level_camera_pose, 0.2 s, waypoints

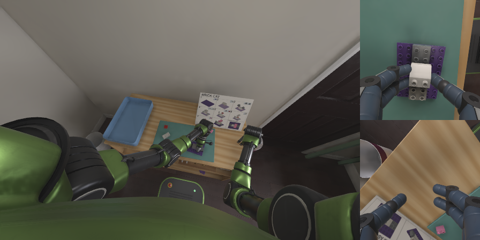R 464 840 336, 0 100 0, -77 0 -63, 42, tips 0 -30 145, 12 29 146, -12 29 146. L 147 920 314, 0 100 0, -34 0 -94, 26, tips 0 22 144, 12 -21 147, -12 -21 146. Base. Camera 984, 0 85 52, 100 0 0
R616710334500600500423500437042t500500500i500500500m500500500 L537730329500600500466500406026t500500500i500500500m500500500 B500500500

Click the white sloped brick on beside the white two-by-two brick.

R616710334500600500423500437041i500499500 L536731329500600500466500406011t500480493i500516494m500516494
